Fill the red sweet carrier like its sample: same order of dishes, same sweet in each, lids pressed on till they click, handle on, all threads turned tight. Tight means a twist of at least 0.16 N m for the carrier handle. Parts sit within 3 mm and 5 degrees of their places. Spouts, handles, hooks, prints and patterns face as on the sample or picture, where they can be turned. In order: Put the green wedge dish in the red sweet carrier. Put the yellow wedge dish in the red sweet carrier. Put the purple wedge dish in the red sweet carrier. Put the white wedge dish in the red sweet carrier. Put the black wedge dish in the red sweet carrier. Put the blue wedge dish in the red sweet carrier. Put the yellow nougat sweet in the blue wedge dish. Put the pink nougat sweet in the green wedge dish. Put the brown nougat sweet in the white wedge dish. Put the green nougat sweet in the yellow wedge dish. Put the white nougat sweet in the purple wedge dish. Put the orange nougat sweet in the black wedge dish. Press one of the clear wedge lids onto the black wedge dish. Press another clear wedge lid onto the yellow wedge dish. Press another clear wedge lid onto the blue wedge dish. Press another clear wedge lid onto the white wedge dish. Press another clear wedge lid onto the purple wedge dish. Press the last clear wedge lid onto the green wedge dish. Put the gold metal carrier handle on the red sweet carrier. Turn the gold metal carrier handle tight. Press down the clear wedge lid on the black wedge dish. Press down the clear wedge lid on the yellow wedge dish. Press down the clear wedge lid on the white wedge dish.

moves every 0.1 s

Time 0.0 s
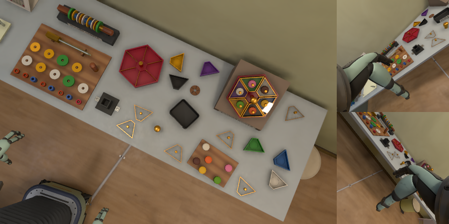C581 R435773183500600501530499595081t513490603i518589604m503590605e435688103 L368730255500600500469500405080t513510603i518411604m503411605e290685229

R503504505 L503501502
R501501509499499500500
R498494514499498500500
R496484521499495500500
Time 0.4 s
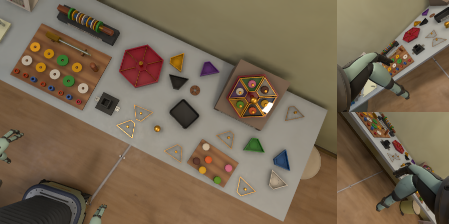C581 R433771187500600500528500596081t513490603i518589604m503590605e435688105 L367730256500600500469500405080t513510603i518411604m503411605e289684230

R493474529500492500500
R490467537500491500500
R487464542499489501500
R485462545499487501500
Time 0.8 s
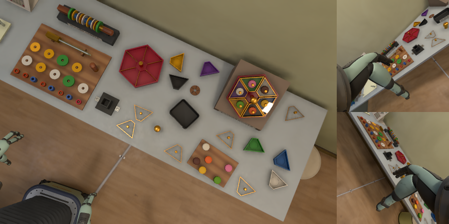C581 R427755201500600499512501599081t513490603i518589604m503590605e437692109 L368730254500600500469500405080t513510603i518411604m503411605e290684229

R486461545500488501500
R488462542500489500500
R488466538500490500500
R491473530500492500500
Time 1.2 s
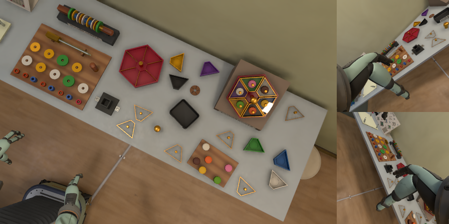C581 R421739219500600499495501600081t513490603i518589604m503590605e439701125 L368730255500600500469500405080t513510603i518411604m503411605e290685229

R494482520501494500500
R498490511501497500500
hold
L504501502
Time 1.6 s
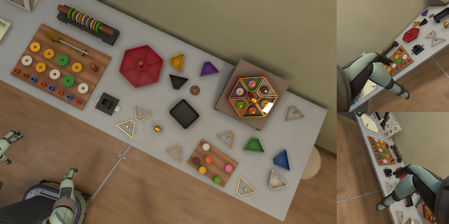C581 R419735223500600499491501600081t513490603i518589604m503590605e439702131 L368730255500600500469500405080t513510603i518411604m503411605e290684229

hold
hold
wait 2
R504502503
R505503503
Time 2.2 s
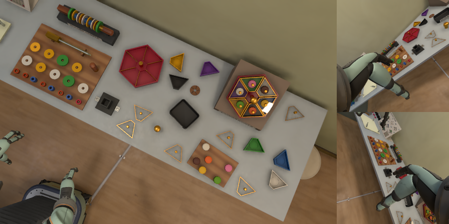C581 R419735223500600499492501600081t513490603i518589604m503590605e439703131 L368730255500600500469500405080t513510603i518411604m503411605e290685229

hold
hold
hold
R502502502 L504503502
R502507502e501499498 L504507502e486502508
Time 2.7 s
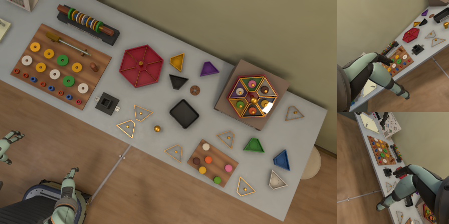C581 R420735223500600499492501600081t513490603i518589604m503590605e439703131 L368730255500600500469500405080t513510603i518411604m503411605e290685229

R502513502e501503498 L503513503e486510511
R502519502e502507498 L504519503e486516512
R503523502e502509498 L504523504e486519513
R503528502499500501500e502512498 L503528503499500501500e486522513
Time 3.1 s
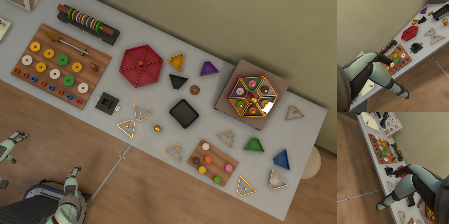C581 R420743223500600499492501600081t513490603i518589604m503590605e440709131 L368738255500600500469500405080t513510603i518411604m503411605e290694231

R502526502e502510498 L504525502e487518512
R502524501e502509497 L504523502e487517513
R502522500e502510498 L503523502e486518514
R502522501e502510498 L503523502e487518514
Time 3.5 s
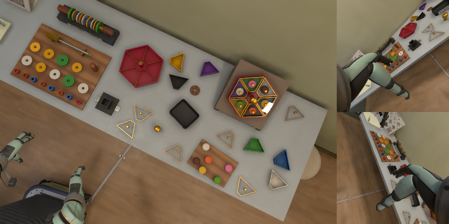C581 R420754224500600499492501600081t513490603i518589604m503590605e440716131 L368749255499600499469499405080t513510603i518411604m503411605e290704234

R502524502e502510499 L503523502e487518514
R503523502e502510498 L503523502e487518514
R503523501e501510498 L503524502e488518514
R502523501e501508498 L503522501e488517514
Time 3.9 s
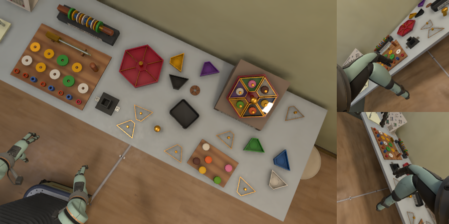C581 R420764224500600498492501600081t513490603i518589604m503590605e441723131 L368760255500600499469499405080t513510603i518411604m503411605e290715238

R502523501e501508499 L503522501e489517514
R502522501e501507499 L503523502e489517514
R502522501e500506499 L502523502e489516514
R502522500e499504498 L502521501e489515514
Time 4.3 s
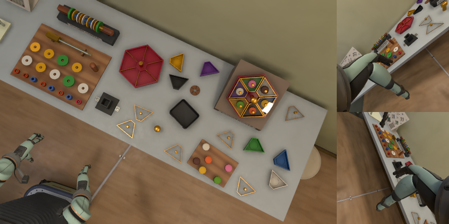C581 R420774224500600499492501600081t513490603i518589604m503590605e442729131 L368769255500600499469499405080t513510603i518411604m503411605e290724242

R501521500e498501498 L503520500e490513513
R502518500e497497498 L503518501e490511513
R502513500e494492498 L502513501500500500500e490507512
R501507500500500500500e494489498 L502507500
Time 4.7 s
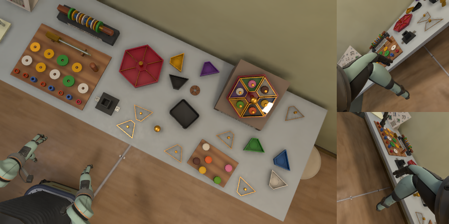C581 R420781224500600499492501600081t513490603i518589604m503590605e441731131 L368776255500600500469499405080t513510603i518411604m503411605e290731246

R501502500 L502501501
L502499500501500500500
hold
hold
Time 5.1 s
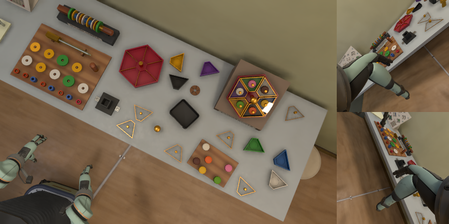C581 R419781223500600499492501600081t513490603i518589604m503590605e440730131 L368776255500600501469501405080t513510603i518411604m503411605e290731246

R503503502500500500500
hold
hold
Li501500500m501500500
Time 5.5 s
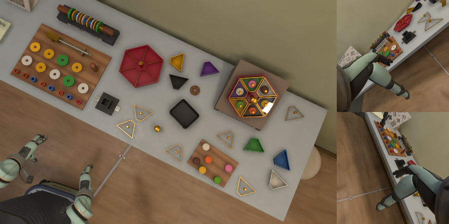C581 R420781223500600499492501600081t513490603i518589604m503590605e441730131 L368776255500600500469500405080t513510603i518411604m504411605e290731246

Li502500500
Lm502500500
hold
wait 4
B501497500
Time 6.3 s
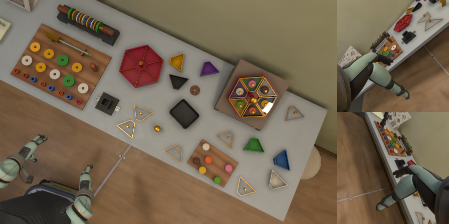C581 R420781223500600499492501600081t513490603i518589604m503590605e441730131 L368776255500600500469500405080t513510603i520411604m506411605e290731246

B504493499
B507488498
B509484498
B511481499
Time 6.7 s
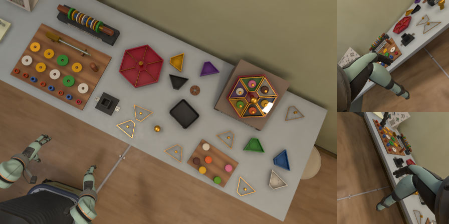C581 R425781223501600499492501600081t513490603i518589604m503590605e447731131 L373776255500600501468501405080t513510603i520411604m506411605e298732247

B514478499
B516474499
B519471499
B521468499
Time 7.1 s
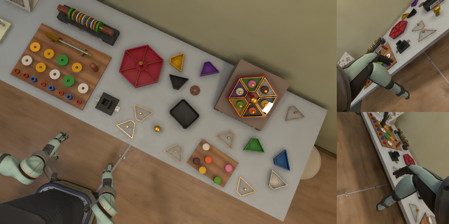C581 R443784226499600499493501600081t513490603i518589604m503590605e460730132 L392778258499600500468500405080t513510603i520411604m506411605e311731250

L491495497500500499500 B523464498
B523459496
B525454495
B526450495
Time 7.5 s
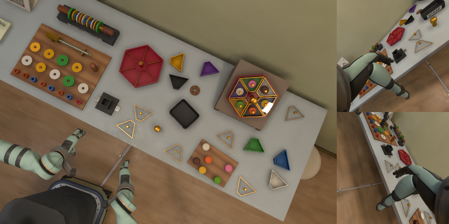C581 R461782229501600499494501600081t513490603i518589604m503590605e479727135 L410777261500600500467500406080t513510603i520411604m506411605e330730255

B528448494
B530445494
B532443494
B532442494
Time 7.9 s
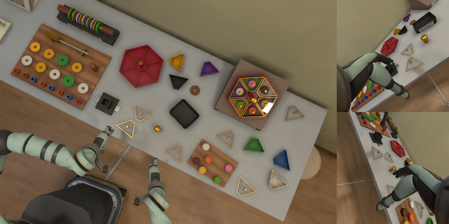C581 R491782231500600499496501600081t513490603i518589604m503590605e506727137 L441777265500600500465500406080t513510603i520411604m506411605e359730260

B533441494
B534437497
B536433499
B537433496
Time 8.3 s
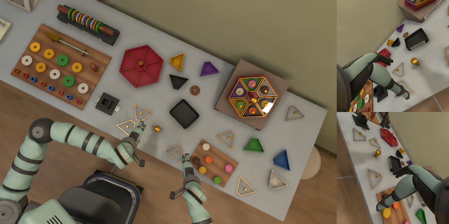C581 R524783235499600498497502600081t513490603i518589604m503590605e535722138 L474778269499600500464500407080t513510603i520411604m506411605e389728266

R496494495 B533436491
R503509516 B529432494
B532432491
B538437493
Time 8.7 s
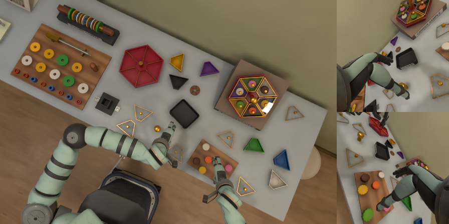C581 R557783235500600499500501600081t513490603i518589604m503590605e571732141 L508778271500600499462499408080t513510603i520411604m506411605e425731269

B538439493
B535440492
B534441493
B533442494
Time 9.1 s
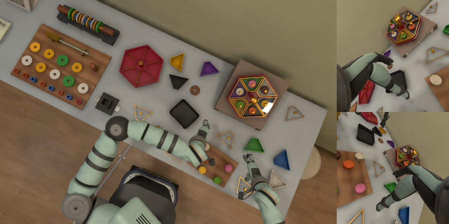C581 R590782235500600499502501600081t513490603i518589604m503590605e600726140 L542776271500600501460501408080t513510603i520411604m506411605e460729272

B533443494
B532444494
B530446494
B528449495
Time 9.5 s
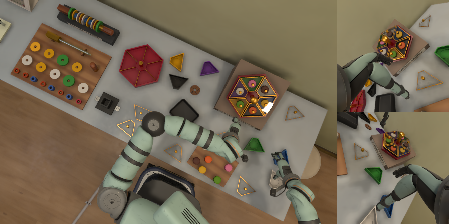C581 R621783237500600499503501600081t513490603i518589604m503590605e628727141 L573778274500600500458500409080t513510603i520411604m506411605e491730275

B527452495
B525455495
B524457496
B522461497
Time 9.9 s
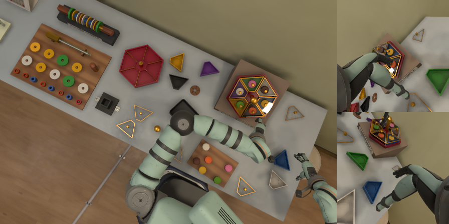C581 R645782236500600499505501600081t513490603i518589604m503590605e651727141 L598777274500600500457500410080t513510603i520411604m506411605e516730277

B520465497
B518468496
B515472497
B513476498
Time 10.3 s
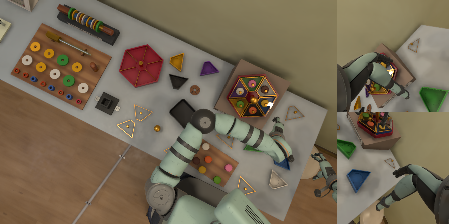C581 R662782236500600499506501600081t513490603i518589604m503590605e667727140 L615777274500600500456500410080t513510603i520411604m506411605e533730278

B511480498
B509484498
B507488499
B504493499
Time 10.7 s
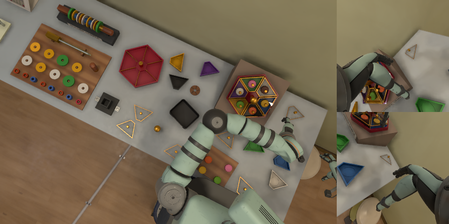C581 R671783236500600499506501600081t513490603i518589604m503590605e676727140 L624777274500600500456500410080t513510603i520411604m506411605e542730279

hold
hold
hold
hold
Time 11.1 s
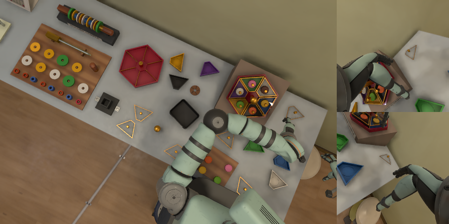C581 R671782236500600499506501600081t513490603i518589604m503590605e676727140 L625777274500600500455500410080t513510603i520411604m506411605e543730279

hold
hold
hold
hold
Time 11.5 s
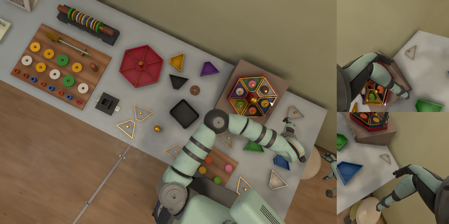C581 R671783236500600499506501600081t513490603i518589604m503590605e676727140 L625777274500600500455500410080t513510603i520411604m506411605e543730279

L497499499500504500500t500498501i500505501m500502500
L496500498500508500500t500496501i500506501m500505500
L494501497500514500500t500495501m500505500
L492502496500520500500i500501500m500501500
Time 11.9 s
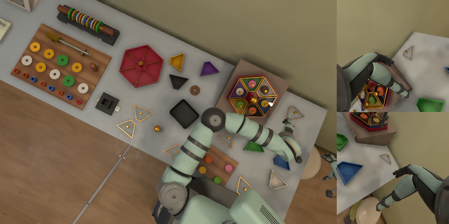C581 R671782236500600499506501600081t513490603i518589604m503590605e676727140 L624778274499600500445500417079t513508604i520417605m506415605e540732281

L490502495500525499500t500486503i500507501m500506501
L490503494500528499500t500500501i500501500m500502500
L490503494500529500500t500495501i500504500m500504500
L490503494499529500500t501480501i500510501m500511500
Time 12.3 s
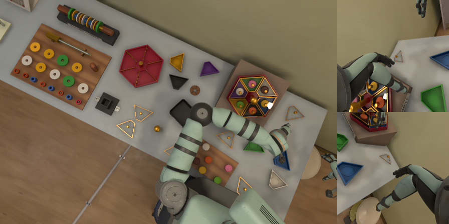C581 R671782236500600499506501600081t513490603i518589604m503590605e676727140 L620780271500600501416500446069t513501606i520420606m505418606e531740287

L489504494499529500500t500501500i500499500m500502500
L489504494500528500500t500508498i500494499m500496499
L489503494500529500500
L490503494500529500500m500496500
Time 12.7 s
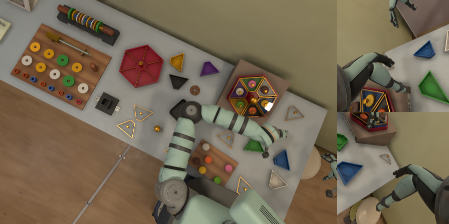C581 R671782236500600499506501600081t513490603i518589604m503590605e676727140 L616782269500600500401500487070t513501605i520419605m506418605e523748289

L490504494500529500500
L490504494500529500500
L489503495500529500500
L489503494500529500500
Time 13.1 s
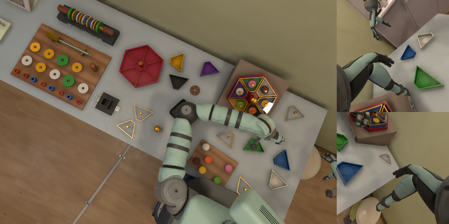C581 R671782236500600499506501600081t513490603i518589604m503590605e676727140 L612784267500600500405500531074t513504605i520417605m506417605e520755290

L490503494500529500500
L490504494500529500500
L490504494500529500500
L490504494500529500500
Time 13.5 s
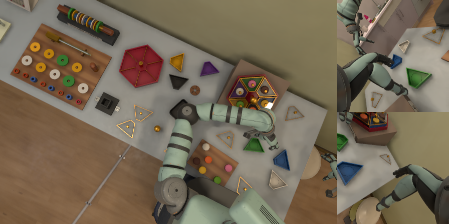C581 R671782236500600499506501600081t513490603i518589604m503590605e676727140 L608786264500600500428501569074t513504604i520417605m506417605e522759289

L489503494500529500500
L489503494500528501500
L490503494501528501500
L490504494501529500500
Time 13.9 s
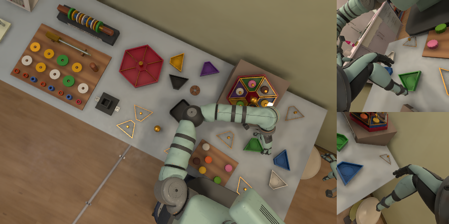C581 R671782236500600499506501600081t513490603i518589604m503590605e676727140 L604788262500600500464500593074t513504604i520417605m506417605e527759287

L490505494500529500500
L490508494500527500500
L491520495500522500500
L494530496500516500500
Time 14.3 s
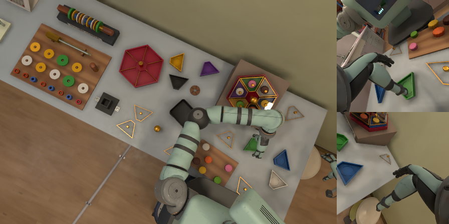C581 R671782236500600499506501600081t513490603i518589604m503590605e676727140 L600794260500600499504501600074t513504604i520417605m506417605e532761285

L496528498501508501500
L498519499
L498508500500500500500
hold
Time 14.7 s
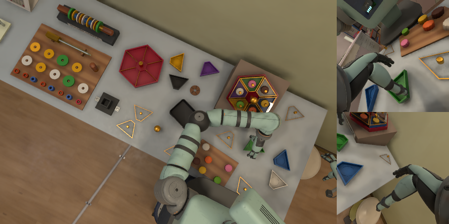C581 R671782236500600499506501600081t513490603i518589604m503590605e676727140 L599803259499600500512500599074t513504604i520417605m506417605e533766283

L499499499
hold
hold
hold
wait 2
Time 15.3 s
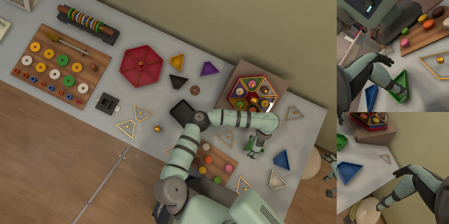C581 R671782236500600499506501600081t513490603i518589604m503590605e676727140 L599804259499600500511500599074t513504604i520417605m506417605e533766283

L497497499
hold
hold
L499498500
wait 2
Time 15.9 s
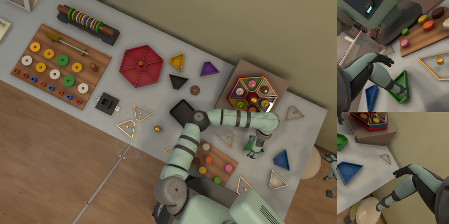C581 R671782236500600499506501600081t513490603i518589604m503590605e676727140 L599803259499600500511500599074t513504604i520417605m506417605e533766283

L502498500
L507497501
L514497503
L518499504501500499500
